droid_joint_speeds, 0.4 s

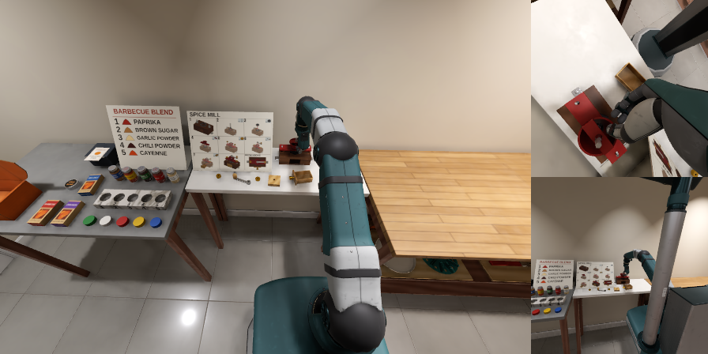R joints -1 55 52 68 171, 763 6 141, 65 11 -75, -74 -14 -66, 12, tips 15 33 124, 22 61 125, 4 60 125. Torso joints 658. Base. Head 0 49. Camera 17 173 747, 66 0 -75, 0 -100 0

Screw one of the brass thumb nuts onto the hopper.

[0.01, -0.14, 0.12, 0.02, -0.01, 0.87, 0.000, 0.000, 0.000, 0.000, 0.000, 0.000, 0.000, 0.000, 0.000, 0.000, 0.000, 0.000, 0.000, 0.00, 0.00]
